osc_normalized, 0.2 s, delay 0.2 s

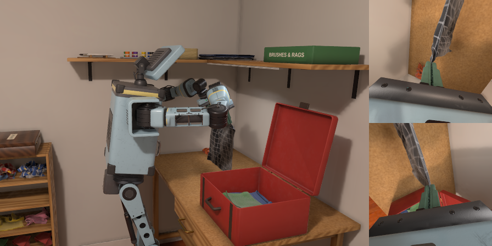R 509 -84 398, 42 -1 -91, 91 -2 42, 2. L 509 202 393, 42 -1 -91, -91 0 -42, 2. Base. Camera -249 -1739 767, 28 94 -21, 96 -28 2

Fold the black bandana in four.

[-0.019, -0.004, -0.120, 0.000, 0.000, 0.000, 1.00, -0.013, -0.006, -0.119, 0.000, 0.000, 0.000, 0.92, 0.000, 0.000, 0.000]
